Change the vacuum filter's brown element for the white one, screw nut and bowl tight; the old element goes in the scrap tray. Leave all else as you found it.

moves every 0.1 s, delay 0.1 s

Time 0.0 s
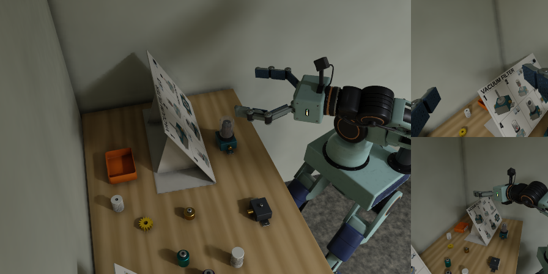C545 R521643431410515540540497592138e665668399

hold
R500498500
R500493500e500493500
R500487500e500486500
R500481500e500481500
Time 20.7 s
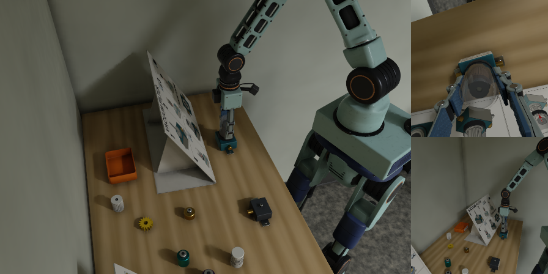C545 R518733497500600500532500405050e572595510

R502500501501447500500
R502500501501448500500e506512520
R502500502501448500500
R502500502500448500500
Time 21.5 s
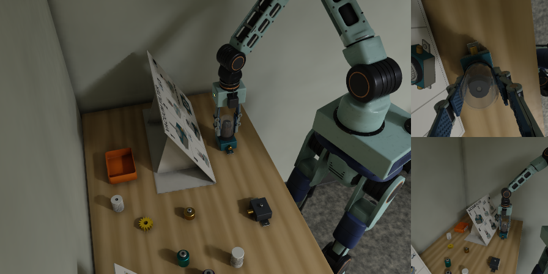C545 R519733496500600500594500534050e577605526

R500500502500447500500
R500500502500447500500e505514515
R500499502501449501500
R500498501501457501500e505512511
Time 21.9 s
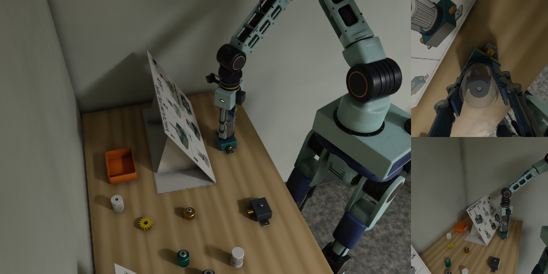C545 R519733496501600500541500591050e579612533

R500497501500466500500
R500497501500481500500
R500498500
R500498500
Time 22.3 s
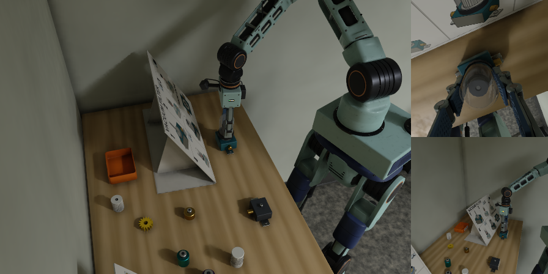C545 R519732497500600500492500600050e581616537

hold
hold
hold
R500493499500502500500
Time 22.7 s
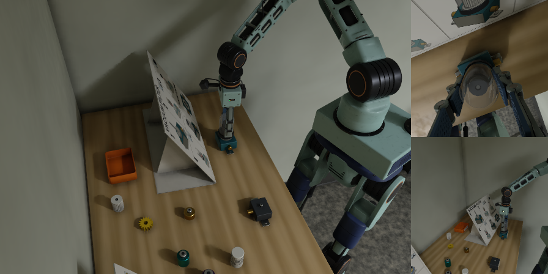C545 R519732497500600500492500600050e582616537

R500484499500506500500
R501477500500522500500
R501473501500540499500e510476486
R500470500499549499500e510473482
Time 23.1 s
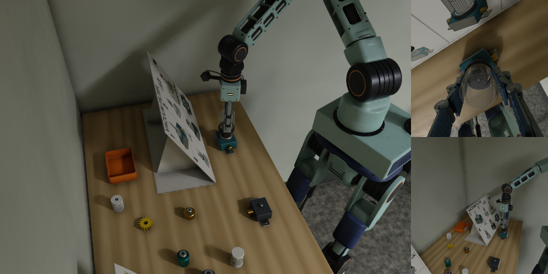C545 R519724497500600500516500599050e584611534

R499471502499551500500e511471479
R497477513500552500500e510475480
R495484525500553500500e508483485
R492492537500551500500e505491492
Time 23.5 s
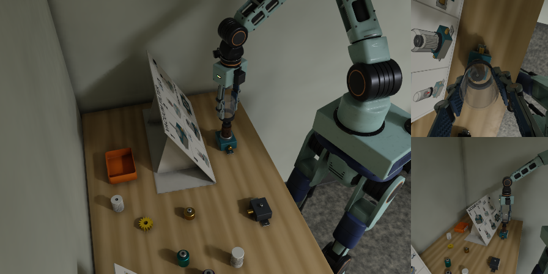C545 R518713500500600500580500559050e588599526

R490498545500550500500
R490505544500551500500
R491510538501552500500
R493517528501552500500e487503497
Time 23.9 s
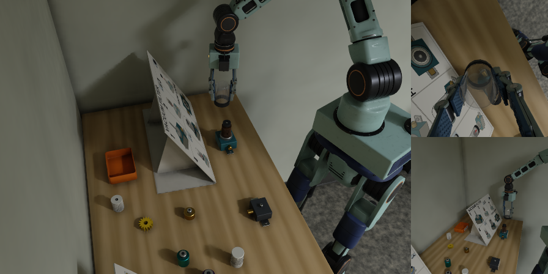C545 R515713519501600499599499486050e589597524

R496524519501553501500e485505498
R498531510501553501500
R499534503501553501500
R500536500500551500500
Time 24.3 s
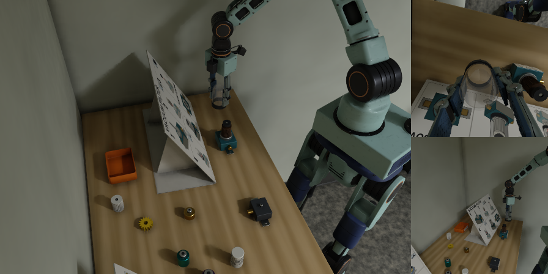C545 R513725526500600500559500419050e582599523

R500534500500547500500
R501529500500533500500
R501522499501517501500e488510501
R501517500501507501500e493509504
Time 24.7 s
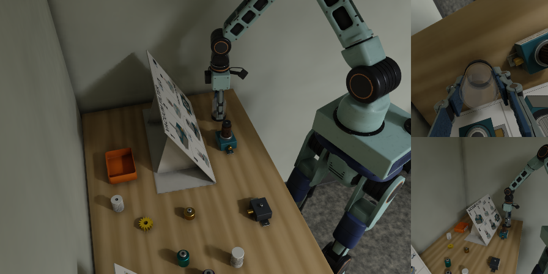C545 R513738526501600500504500400050e571603520

R500513500500502500500e494507502
R499507499
R500502500500500500500
hold
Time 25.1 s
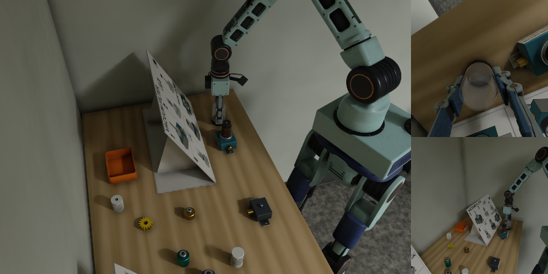C545 R513743526500600500500500400050e569606521

hold
R500501500500500500515
R500501500500500500514
hold
hold
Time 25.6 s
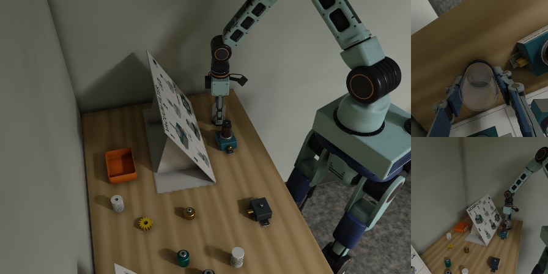C545 R513743526500600500500500400058e569606521

hold
hold
R500496500
R500490500
R501482500500508500500
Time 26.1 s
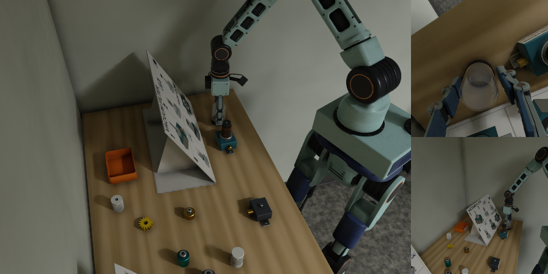C545 R513742526500600500500500400064e569605520

R501476500500523500500
R500472500500536500500
R500472500500544500500
R500473500500548500500e505483480
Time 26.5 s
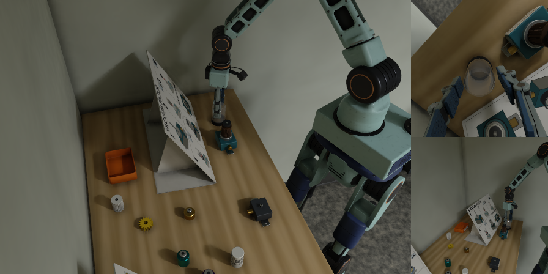C545 R513733526500600500470500405064e572599515

R500475499500548500500e505485481
R501478495500549500500e503486479
R501481491500549500500
R503484487500548500500
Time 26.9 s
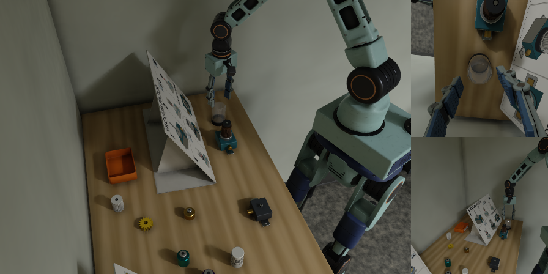C545 R513722525500600500414500450064e574591506

R504488482500548500500
R505492476500549500500
R506496472500549500500
R507499469500548500500e501492477
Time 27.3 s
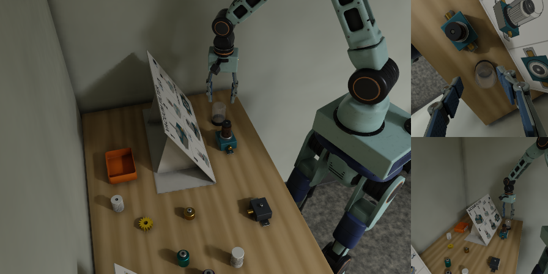C545 R515716517500600500402500521064e574586494

R507500467500549500500e502493478
R507501468500549500500e501494478
R506504471500548500500
R504510478500545500500
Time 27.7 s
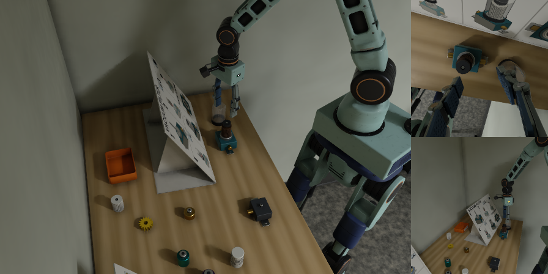C545 R517716503500600500441500581064e575583484

R502517487500540500500
R501519495499531500500
R500516499500522500500
R501510500500513500500e491505493
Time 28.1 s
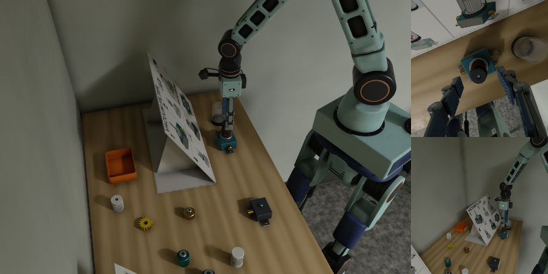C545 R518722497500600500497500600064e570584478

hold
R500501500500501500500
hold
R500500500
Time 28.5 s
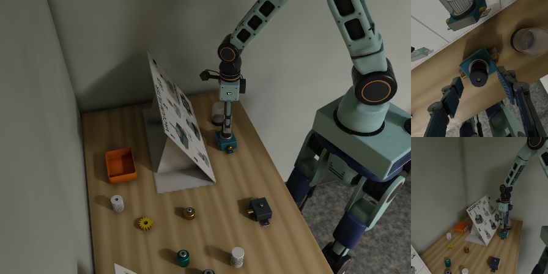C545 R518725497500600500509500600064e568585476

R500500500500500500460
R500500500500500500460
R500500500500500500460
R500500500500500500460
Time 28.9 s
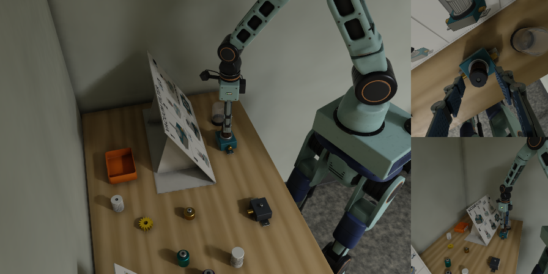C545 R518725497500600500509500600052e568585476

R500500500500500500462
hold
hold
hold
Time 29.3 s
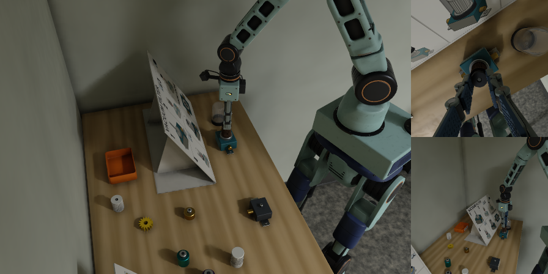C545 R518725496500600500509500600025e567585476

R500500501500492500500
R500500501500480500500
R500500501500466500500
R500499501500455500500
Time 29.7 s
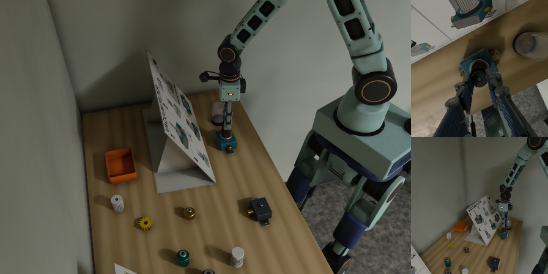C545 R518725496500600500496500600025e568585477

R500499501500449500500
R500499501500447500500e505500517
R500500501500447500500
R501500500499447500500
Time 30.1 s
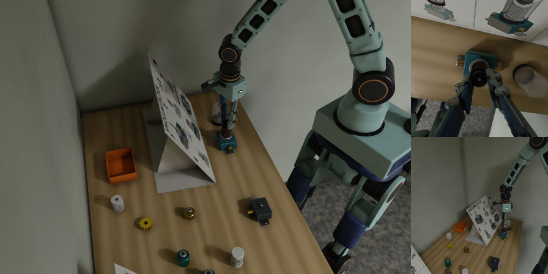C545 R518725497500600500430500572025e570585482

R501500500499447500500
R501499500500448499500
R501499500500447499500e505503517
R501500500500447499500
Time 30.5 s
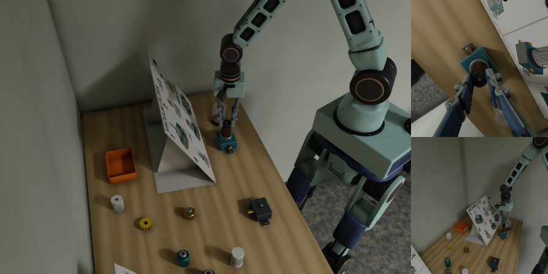C545 R518725497500600500400500500025e571585488

R501500500500448499500
R502500500500447499500
R502500500500447499500e505504518
R502499500500447499500
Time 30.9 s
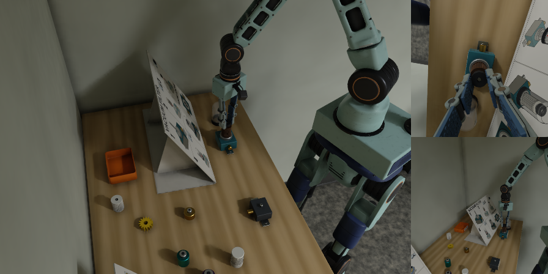C545 R518725497499600500430500429025e574587495

R502499500500447499500
R502499500501447499500
R502499501501447500500e505506519
R502499501500447500500
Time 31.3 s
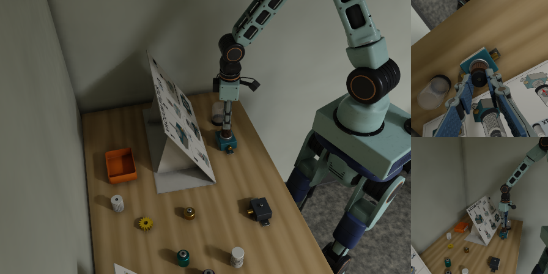C545 R518725497500600500502500400025e576589503

R502499501500447500500
R502499501501447499500
R502499501501448500500e506511521
R502499502500447500500
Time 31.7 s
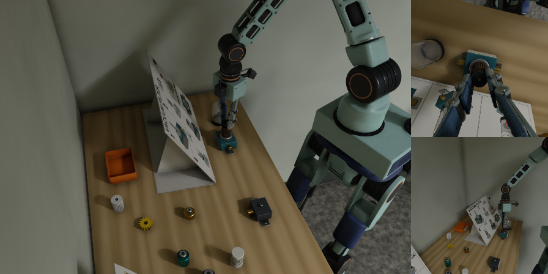C545 R518725496500600500573500432025e578592511

R501499502500447500500
R501499502501447500500
R501499502501448500500e505514520
R501499502501447500500
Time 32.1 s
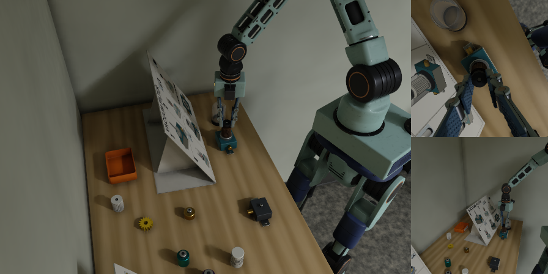C545 R519725496500600500600500505025e580597520

R501499502501448500500
R500499502501447500500e505517519
R500499502501447500500
R500499502501447500500
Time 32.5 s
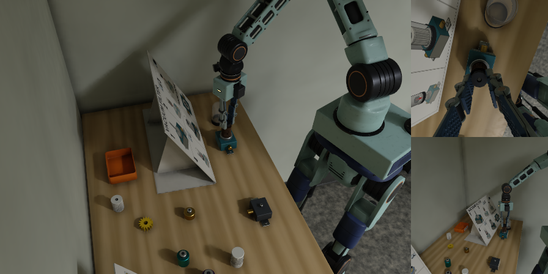C545 R519725496500600500566500575025e583604529

R500499502501451500500e503516515
R500499501501460500500
R500499501501473500500
R500499501501488500500
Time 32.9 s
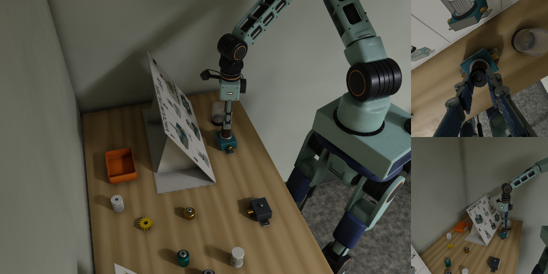C545 R519725497500600499502501600025e584611535

hold
hold
R500499501501501500514
hold
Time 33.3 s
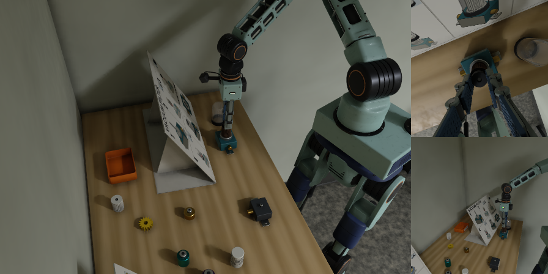C545 R519725497500600499491501600025e584612536

hold
R500501499500500500500
R500501499500502500500
R500500500500513500500
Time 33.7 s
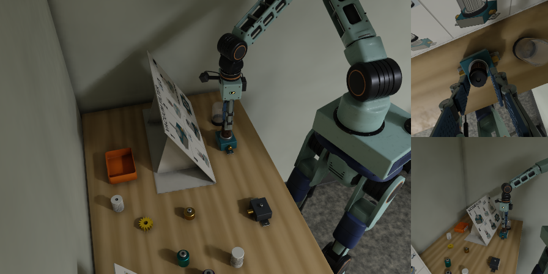C545 R519725497500600500491500600039e584612536

R500500500500527500500
R500500500500540500500e498489490
R500500499499549500500
R501500500500552500500
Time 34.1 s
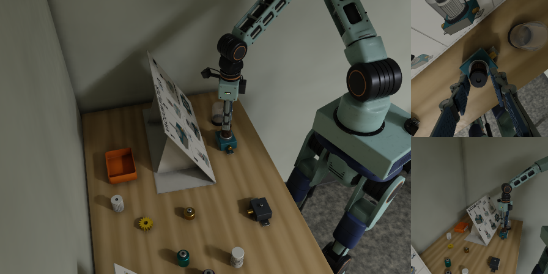C545 R519725497500600500528500596039e583609533

R500500500500552500500
R500500499500552500500e496485483
R500499500500553500500
R500500500500552500500
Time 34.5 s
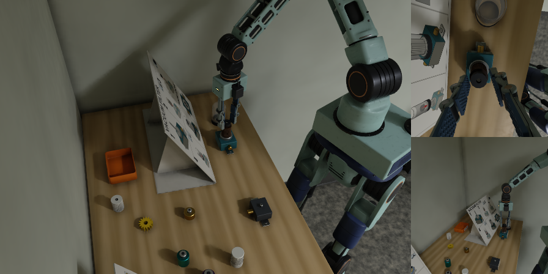C545 R519725497500600500588500547039e582601525

R500500500500552500500
R500500500500552500500e496488482
R500499500500553500500
R500500500500553500500
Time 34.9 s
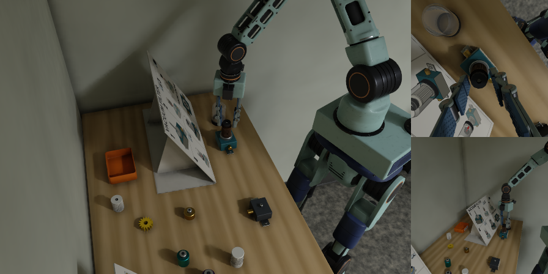C545 R519725497500600500596500471039e579595516

R500500500500553500500
R500500500500552500500e496492483
R500500500500553500500
R500500500500553500500
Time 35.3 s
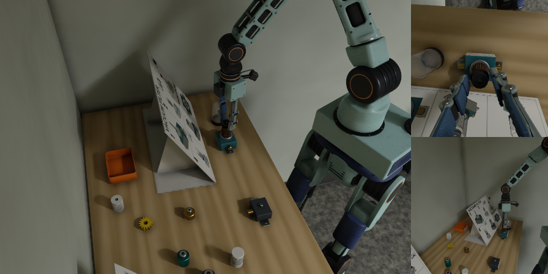C545 R519725497500600500546500411039e577591508

R500500500500552500500
R500499500500552500500e496494484
R500499500500553500500
R500500500500553500500
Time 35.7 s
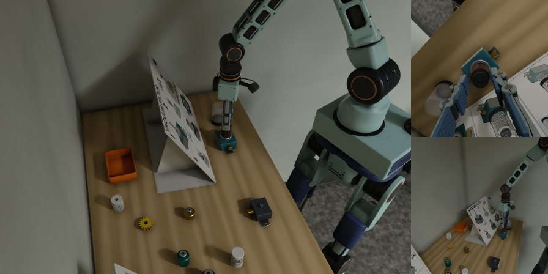C545 R519725497500600500468500405039e575588500

R500501500500552500500
R500500500501552500500e497497486
R500500500501553500500
R501500500500553500500
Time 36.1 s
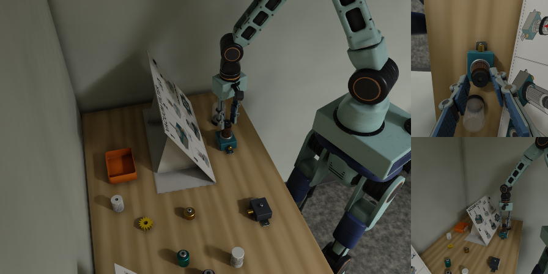C545 R519725497500600500410500456039e573586493

R500500500500553500500
R500500500500553500500
R500500500501553500500e497498487
R500500500501553500500
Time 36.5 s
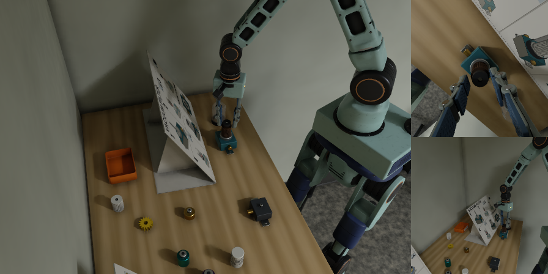C545 R519725497500600500406501534039e571585486

R500500500500553500500
R500500500500552501500
R500500500501551500500
R500500500501544500500
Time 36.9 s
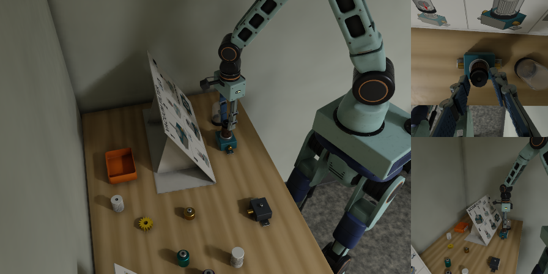C545 R518725497500600500459500591039e569585480

R500500500500534500500
R501500500500518500500
R500500500500506500500
hold
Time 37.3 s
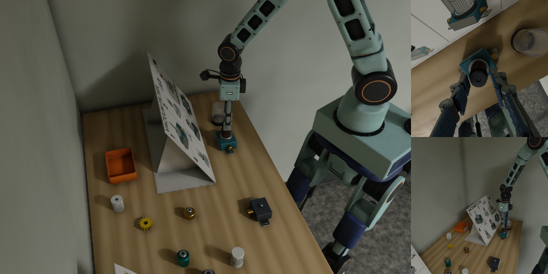C545 R518725497500600500508500600039e568585476

R500500500
R500500500500499500461
hold
R500500500
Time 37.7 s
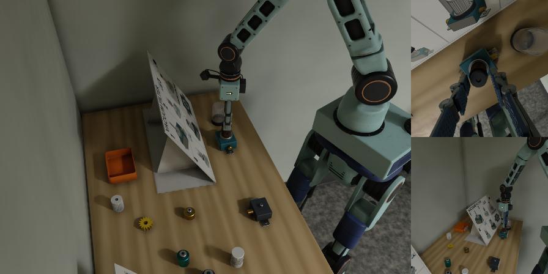C545 R518725497500600500509500600038e568585476

hold
hold
hold
R500500501500498500500
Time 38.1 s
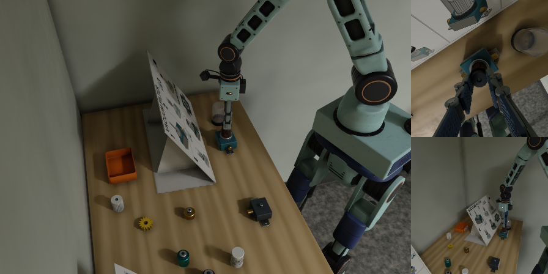C545 R518725496500600500508500600026e568585476

R500500501500487500500
R501500501500474500500
R501500501500461500500
R501500501500452500500
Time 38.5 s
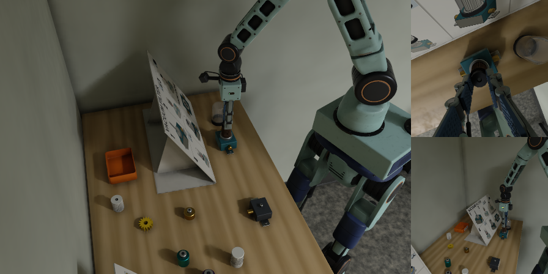C545 R518725496500600500489500599026e568585477

R501500501500447500500e504500516
R501500500500447500500
R501500500500447500500
R501500500500447499500
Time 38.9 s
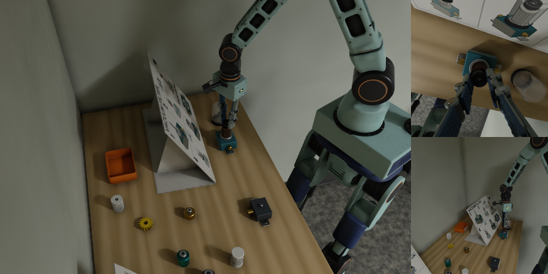C545 R518725497500600500424500565026e570585483

R501500500500446499500e505501517
R501500500500447500500
R502500500499448500500
R502500500500447499500
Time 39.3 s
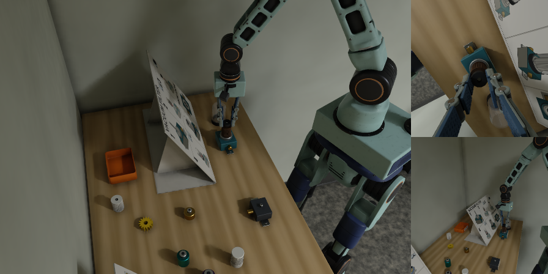C545 R518725497500600500401500490026e572585489

R502500500500447499500
R502500500500447499500e505504519
R502500500500448499500
R502500500500447499500
